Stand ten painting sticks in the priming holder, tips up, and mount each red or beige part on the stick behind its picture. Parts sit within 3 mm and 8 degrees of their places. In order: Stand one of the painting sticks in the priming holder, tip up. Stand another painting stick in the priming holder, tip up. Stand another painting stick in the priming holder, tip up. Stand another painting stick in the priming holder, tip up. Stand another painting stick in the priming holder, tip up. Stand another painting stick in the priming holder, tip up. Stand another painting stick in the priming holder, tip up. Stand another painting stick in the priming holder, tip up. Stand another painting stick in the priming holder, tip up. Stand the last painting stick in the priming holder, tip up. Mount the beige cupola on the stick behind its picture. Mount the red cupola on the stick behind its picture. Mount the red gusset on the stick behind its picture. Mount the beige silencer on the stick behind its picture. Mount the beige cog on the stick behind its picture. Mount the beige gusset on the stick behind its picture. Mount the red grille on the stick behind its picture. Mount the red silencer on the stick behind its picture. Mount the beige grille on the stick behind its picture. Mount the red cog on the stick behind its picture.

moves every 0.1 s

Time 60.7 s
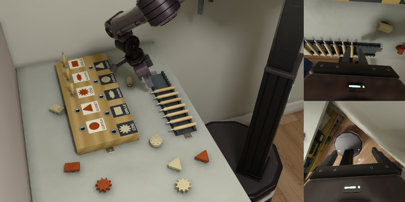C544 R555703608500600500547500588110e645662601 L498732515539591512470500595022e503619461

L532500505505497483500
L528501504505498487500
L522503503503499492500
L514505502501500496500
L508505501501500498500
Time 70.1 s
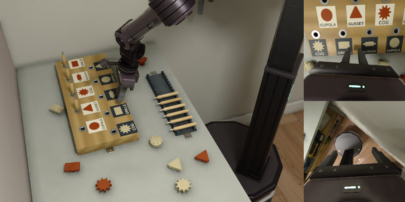C544 R555703608500600500547500588110e644663601 L470732494478597495479500598022e511611450

L533500511504497481500e493501507
L533500511504497481500
L533500510504497482500
L534500511505498482500
L533499511505498482500
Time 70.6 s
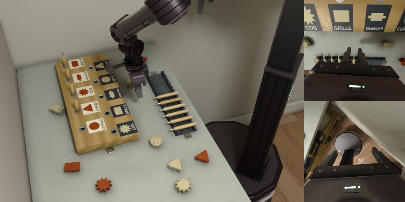C544 R555703608500600500547500588110e645662601 L488732500513599503474500597022e509612452

L533499511505497482500
L533500511505497482500
L533500511505498482500
L531499511505498483500
L528500510505498485500
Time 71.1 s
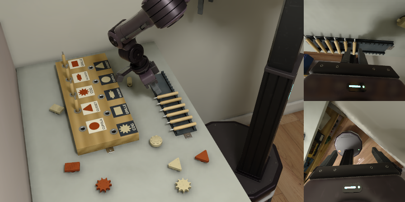C544 R555703608500600500547500588110e645662601 L505732506544589514469501595022e507617456

L523503508504498489500
L518504506502499494500
L510505503501500497500
L504505501
hold
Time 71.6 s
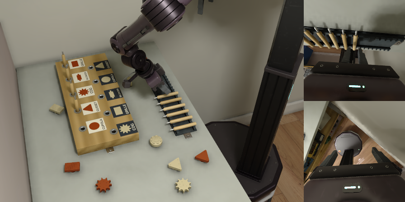C544 R555703608500600500547500588110e645662601 L513735509554582518468500595022e506621459

hold
hold
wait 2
L501505500500499500500
L500510500
L500515500500499500500
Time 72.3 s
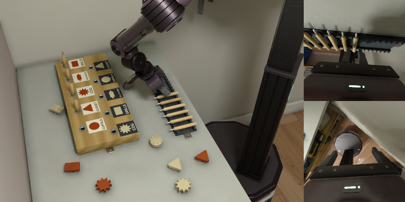C544 R555703608500600500547500588110e645662601 L512737509554582519467500594022e506622460

L500517500e497508510
L501514500
L501508501
L502503500500500501500
hold
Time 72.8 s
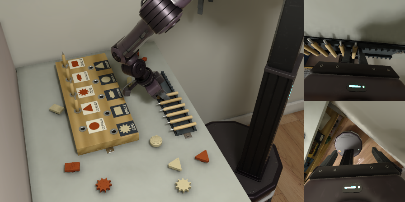C544 R555703608500600500547500588110e645662601 L512744509554582519466500594022e505626463

hold
L501499500500500500478
hold
hold
hold
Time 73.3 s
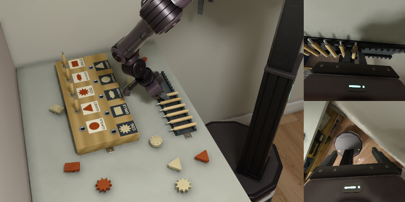C544 R555703608500600500547500588110e645662601 L512744508554582519466500594013e505626463

hold
hold
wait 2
L501490500
L499480499500500501500
L492476494498501506500
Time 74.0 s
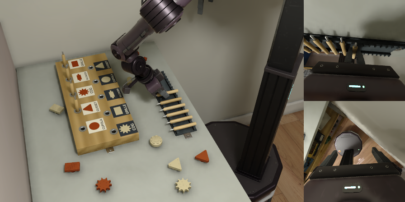C544 R555703608500600500547500588110e645662601 L512740508553582519466500594011e506623461

L484478488496502512500
L477482485495502515500
L474486482494502517500
L471488481494503518500
L470490481495503518500
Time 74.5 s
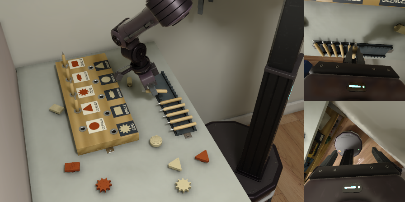C544 R555703608500600500547500588110e645662601 L499731500528595509471500596011e510612451

L470491481495503518500
L471492481495503518500
L470493481495502519500
L470493480495502519500
L470493480495503518500
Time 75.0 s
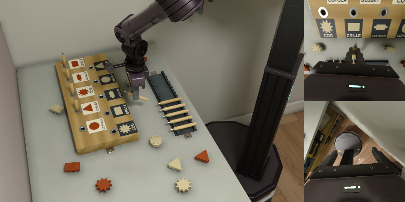C544 R555703608500600500547500588110e645662601 L481727489494600499475500597011e516605445

L469493481496503518500
L469494481496503519500
L470494481496503519500
L470494481496502519500
L470494481497502519500
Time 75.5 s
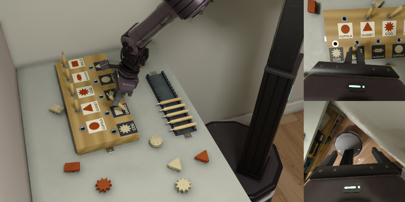C544 R555703608500600500547500588110e645662601 L464724478461592492481500598011e519601442

L469495481497503519500
L470495481497503519500
L470495481497503519500
L471496481497503519500
L472497484498503518500
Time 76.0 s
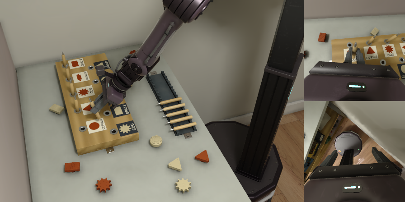C544 R555703608500600500547500588110e644662601 L447722467431572490486500599011e519604442

L475499485498502517500e491519510
L481503488499502512500
L486505492500501507500
L494506496499500503500
L499505500
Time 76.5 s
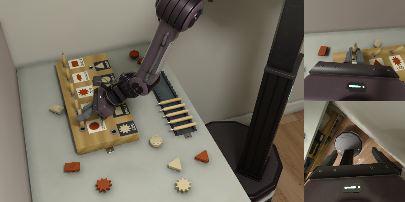C544 R555703608500600500547500588110e645662601 L437724461419557491488500599011e516613447

hold
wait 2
L501499500
hold
hold
L501501501501501500500
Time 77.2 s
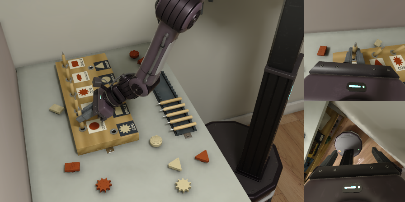C544 R555703608500600500547500588110e645662601 L437725461419557491489500599011e515613447

L501503501
L501507501
L501511501
L501513500
L501514500
